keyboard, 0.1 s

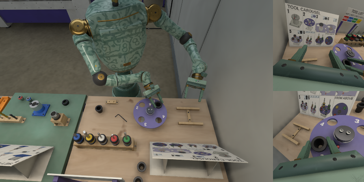R 124 847 509, 45 60 -66, -82 -1 -57, 52. L 323 744 484, -30 40 -87, -95 -1 33, 75. Base. Camera 971, -2 81 59, 100 3 0

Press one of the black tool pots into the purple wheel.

R> x10
